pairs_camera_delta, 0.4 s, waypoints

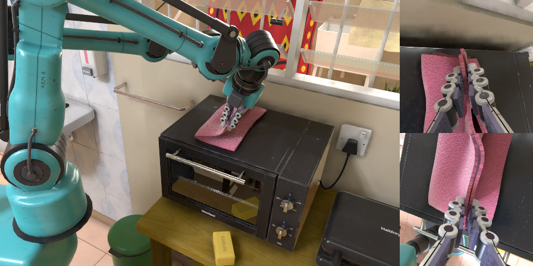R 78 -28 893, -19 56 81, 84 52 -17, 5. L 135 -136 1050, 68 48 56, 73 -31 -62, 6. Camera 784, 1 -84 -54

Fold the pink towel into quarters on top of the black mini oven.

R: position x=+3 y=+5 z=+0 rotation rx=+0.0 ry=-0.3 rz=+0.1 grip=-5 | L: position x=+2 y=+5 z=+1 rotation rx=+0.4 ry=-0.3 rz=+0.6 grip=-6
